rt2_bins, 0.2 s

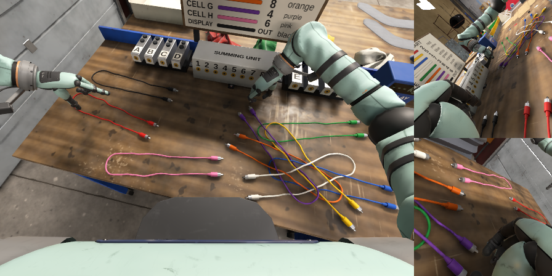R 495 -172 61, 0 0 -100, -38 93 0, 13, tips 14 21 90, 14 57 91, 5 37 62. L 428 322 143, 8 -28 -96, -28 91 -30, 60, tips 13 11 103, 13 -87 104, 5 -37 63. Base. Head 0 57. Camera 110 1 531, 46 0 -89, 0 -100 0

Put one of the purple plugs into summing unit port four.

0 122 132 108 128 128 129 213 128 128 128 128 128 128 128 128 128 128 128 128 128 128 128 65 128 128 128 128 128 128 128 128 128 128 128 128 128 128
